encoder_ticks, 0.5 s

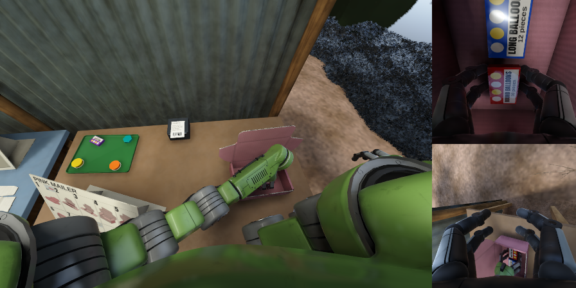R joints 82 -26 77 79 150 146 -123, 247 -577 245, 47 -17 -87, -88 0 -47, 43, tips 18 -30 146, 18 30 147, -18 30 147, -18 -29 147. L joints -63 24 26 43 143 113 26, 318 -274 18, 0 0 -100, 100 0 0, 54, tips 19 35 146, 18 -35 146, -18 -35 146, -18 35 146. Torso joints 719. Base. Camera 99 -13 771, 52 -7 -85, -14 -99 0
2978,1753,2923,2946,3749,3709,650,43,18,-30,146,18,30,147,-18,30,147,-18,-29,147,1329,2317,2346,2537,3671,3338,2346,54,19,35,146,18,-35,146,-18,-35,146,-18,35,146,719,0,0,2048

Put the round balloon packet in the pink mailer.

2978,1753,2923,2946,3749,3709,650,44,19,-30,147,18,30,146,-18,30,147,-18,-30,146,1329,2308,2367,2544,3656,3363,2333,67,19,40,146,18,-43,146,-18,-43,146,-18,40,146,719,0,0,2048
